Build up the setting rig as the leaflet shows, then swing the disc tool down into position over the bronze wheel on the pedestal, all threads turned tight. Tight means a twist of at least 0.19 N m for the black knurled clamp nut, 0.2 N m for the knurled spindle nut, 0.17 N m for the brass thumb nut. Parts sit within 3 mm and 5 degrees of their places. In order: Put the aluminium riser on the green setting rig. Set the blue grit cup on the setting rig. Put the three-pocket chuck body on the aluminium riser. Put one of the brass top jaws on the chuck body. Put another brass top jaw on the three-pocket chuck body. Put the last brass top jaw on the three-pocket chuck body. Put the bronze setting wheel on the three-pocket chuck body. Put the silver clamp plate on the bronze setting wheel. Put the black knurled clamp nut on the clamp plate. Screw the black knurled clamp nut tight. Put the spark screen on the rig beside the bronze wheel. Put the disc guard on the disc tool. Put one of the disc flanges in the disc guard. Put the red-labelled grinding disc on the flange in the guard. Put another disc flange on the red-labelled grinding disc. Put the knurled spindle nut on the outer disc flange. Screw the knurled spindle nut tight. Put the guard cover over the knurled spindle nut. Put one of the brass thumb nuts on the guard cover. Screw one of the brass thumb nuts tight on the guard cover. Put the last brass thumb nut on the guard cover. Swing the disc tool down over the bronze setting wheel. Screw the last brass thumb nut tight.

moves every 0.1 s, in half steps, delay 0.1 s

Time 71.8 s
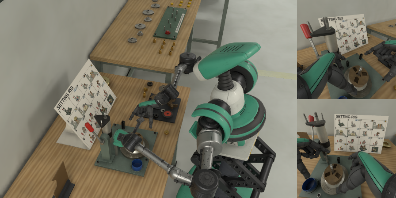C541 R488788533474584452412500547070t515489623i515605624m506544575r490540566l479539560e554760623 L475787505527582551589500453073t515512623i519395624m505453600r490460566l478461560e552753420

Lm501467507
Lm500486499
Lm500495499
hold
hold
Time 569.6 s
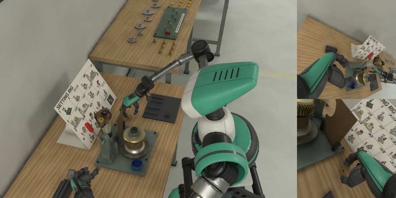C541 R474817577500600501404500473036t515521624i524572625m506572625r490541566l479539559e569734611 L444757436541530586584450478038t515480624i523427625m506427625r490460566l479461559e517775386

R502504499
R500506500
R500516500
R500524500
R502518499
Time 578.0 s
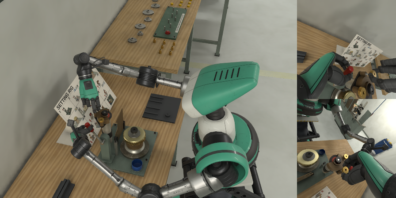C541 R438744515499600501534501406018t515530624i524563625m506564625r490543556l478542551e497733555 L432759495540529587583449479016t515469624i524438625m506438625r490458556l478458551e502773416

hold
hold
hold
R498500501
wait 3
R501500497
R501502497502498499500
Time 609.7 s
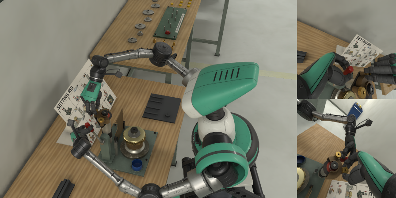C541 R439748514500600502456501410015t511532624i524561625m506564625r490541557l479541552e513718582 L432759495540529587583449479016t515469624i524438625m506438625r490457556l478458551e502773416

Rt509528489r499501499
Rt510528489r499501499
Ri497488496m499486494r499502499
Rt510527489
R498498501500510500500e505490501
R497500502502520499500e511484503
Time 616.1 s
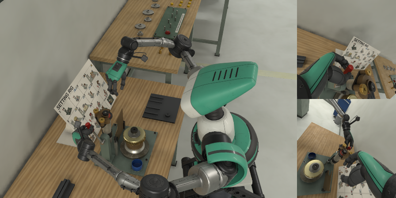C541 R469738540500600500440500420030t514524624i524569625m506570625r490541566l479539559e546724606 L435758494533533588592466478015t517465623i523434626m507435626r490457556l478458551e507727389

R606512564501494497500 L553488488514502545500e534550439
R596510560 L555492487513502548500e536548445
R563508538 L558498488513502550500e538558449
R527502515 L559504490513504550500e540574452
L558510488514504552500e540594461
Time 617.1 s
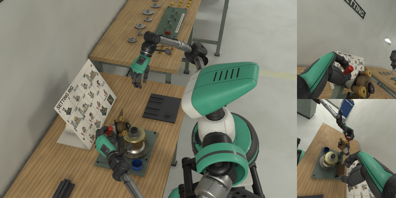C541 R490740552501600499442500418030t514524624i524569625m506570625r490541566l479539559e561736611 L457759488508531595587544478015t515467623i523437626m507436625r490457556l478458551e525762372

L536524495512502541500
L534528495513500543500
L531530494513500543500
L525530495511500540500
L521528497509500536500
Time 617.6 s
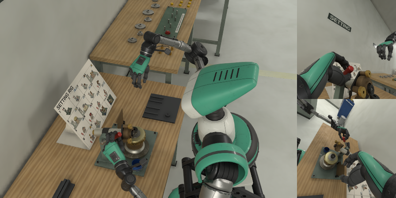C541 R490740552501600499442500418030t514524624i524569625m506570625r490541566l479539559e561736611 L466766486498523597563576483015t514468623i523437625m507437625r490457556l478458551e545798387

R500500500 L517524497509500532500e542548557
L512520498508500526500
L507512501504500516500
hold
hold
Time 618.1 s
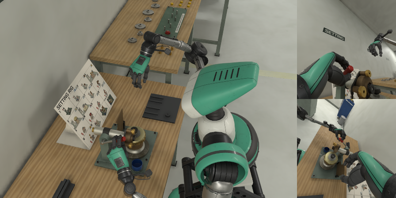C541 R490740552501600499442500418030t514524624i524569625m506570625r490541566l479539559e561736611 L469770486494517598546588488015t515467623i523437626m507437625r490457556l478458551e551805396

L503504501
hold
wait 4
L501502502498500497500
L499500503497500495500t502486496i499511496m499508497
Lt501495499i499504499m500503499
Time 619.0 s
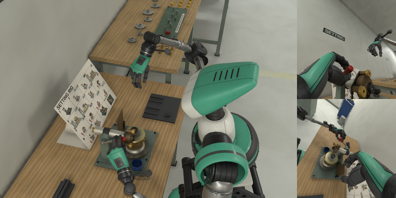C541 R490741552501600499442500418030t514524624i524569625m506570625r490541566l479539559e561736611 L469770486494517598547587488015t515467623i523437626m507437625r490457556l478458551e551805396

R501500502 Lt500501500i500499500m500499500
Li500498500m500499500
L501500502t500501500i500498500m500498500
Lt500502500i500498500m500498500
Lt500506500i500494500m500495500r500501501l500501501
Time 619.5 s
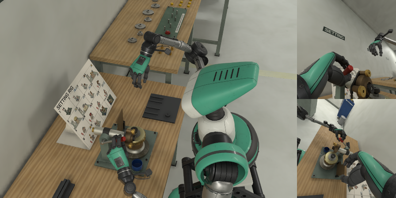C541 R490741552501600499442500418030t514524624i524569625m506570625r490541566l479539559e561736611 L469770486494518598548587487021t515470623i523434626m507433625r490457556l478458551e550805395

Lt500512501i500491500m500490500r500503503l500500503
Lt500510501m500492500r500502506l500501504
Lm499496500l501503504
Lr500500503l501502505
Lr500500502
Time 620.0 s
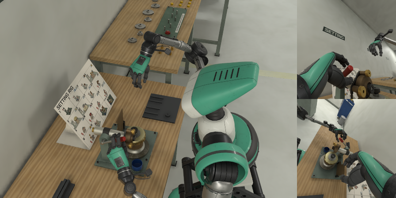C541 R490741552501600499442500418030t514524624i524569625m506570625r490541566l479539559e561736611 L469770486494518598548587487041t515481624i523425626m506425625r490460562l478461556e550805395

L501498497r500500502
L501494481r500500502l500500502
L502490462t500501500r500500502
L503486452r500500502
L502484451
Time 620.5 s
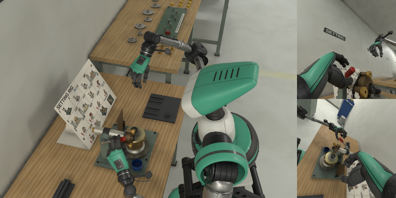C541 R490741552501600499442500418030t514524624i524569625m506570625r490541566l479539559e561736611 L469769481494518598548587487041t515481624i523425626m506425625r490460565l478461560e551804394

L494472453
L486460455e488478470
L477444460e473472469
L469434462e464470472
L468428463e458468475
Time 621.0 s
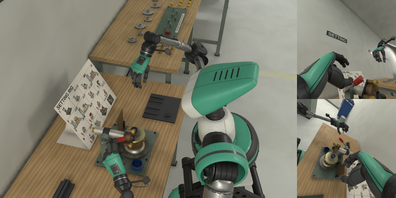C541 R490741552501600499442500418030t514524624i524569625m506570625r490541566l479539559e561736611 L466759470494518598548587487042t514482624i523425626m506425625r490460566l478461560e550800387

L469432465e462474485
L481456479e476486495
L493482492
L500498500
hold
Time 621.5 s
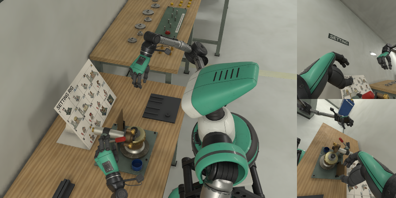C541 R490741552501600499442500418030t514524624i524569625m506570625r490541566l479539559e561736611 L461748464494518598548587487042t514482624i523425626m506425625r490460566l478461560e543794384

hold
hold
hold
hold
hold
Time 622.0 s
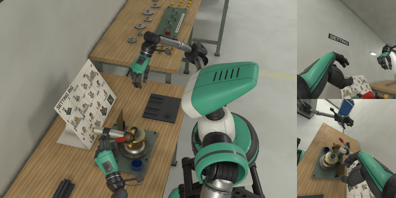C541 R490741552501600499442500418030t514524624i524569625m506570625r490541566l479539559e561736611 L461748464494518598548587487042t514482624i523425626m506425625r490460566l478461560e543795384

hold
hold
hold
hold
hold
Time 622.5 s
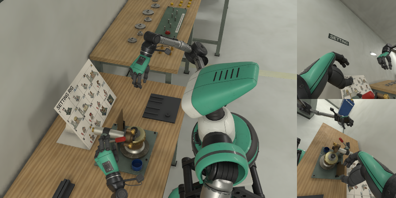C541 R490741552501600499442500418030t514524624i524569625m506570625r490541566l479539559e561736611 L461748464494518598548587487042t514482624i523425626m506425625r490460566l478461560e543795384

done
